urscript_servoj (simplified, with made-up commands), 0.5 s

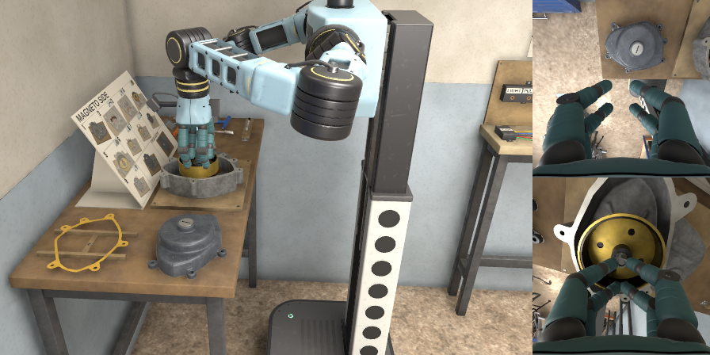R joints 70 20 -88 96 -105 90 -37, 401 -20 948, -9 -3 -100, 39 -92 0, 8, tips 18 -11 130, 19 13 131, -19 5 128, -19 -7 128. L joints 136 88 -127 132 -83 96 -46, 344 320 1107, 0 0 -100, 0 -100 0, 23, tips 19 19 131, 19 -20 131, -19 -20 131, -19 20 131. Torso joints 795. Base. Camera 157 1164 1520, 5 -88 -47, -100 -6 0
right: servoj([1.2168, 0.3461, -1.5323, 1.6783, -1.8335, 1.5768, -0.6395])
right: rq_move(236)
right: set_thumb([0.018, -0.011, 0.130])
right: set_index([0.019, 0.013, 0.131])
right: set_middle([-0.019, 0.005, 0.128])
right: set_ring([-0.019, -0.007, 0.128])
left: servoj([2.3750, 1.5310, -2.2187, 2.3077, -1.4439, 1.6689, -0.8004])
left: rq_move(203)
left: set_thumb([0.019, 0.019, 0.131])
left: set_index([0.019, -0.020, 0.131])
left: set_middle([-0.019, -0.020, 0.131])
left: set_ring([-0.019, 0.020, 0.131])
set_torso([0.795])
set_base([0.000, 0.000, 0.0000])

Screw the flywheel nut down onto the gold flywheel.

right: servoj([1.1061, 0.3485, -1.4149, 1.6947, -1.9325, 1.5534, 0.6376])
right: rq_move(255)
right: set_thumb([0.018, 0.001, 0.125])
right: set_index([0.019, -0.007, 0.121])
right: set_middle([-0.019, -0.006, 0.122])
right: set_ring([-0.019, 0.004, 0.122])
left: servoj([2.3753, 1.5298, -2.2184, 2.3090, -1.4433, 1.6688, -0.7983])
left: rq_move(205)
left: set_middle([-0.019, -0.019, 0.130])
set_base([0.000, 0.000, -0.0001])
